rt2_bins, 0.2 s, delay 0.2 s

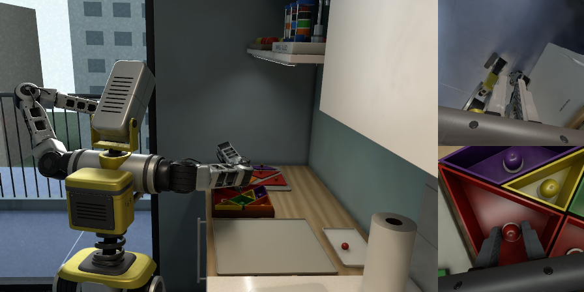R 566 -344 37, 1 -35 -94, -100 -3 1, 31. L 321 159 220, 0 0 -100, 42 -91 0, 14. Base. Camera -997 -528 697, 95 17 -27, 19 -98 2

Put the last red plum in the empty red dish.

0 122 121 147 129 128 127 184 128 128 128 128 128 128 223 128 128 128
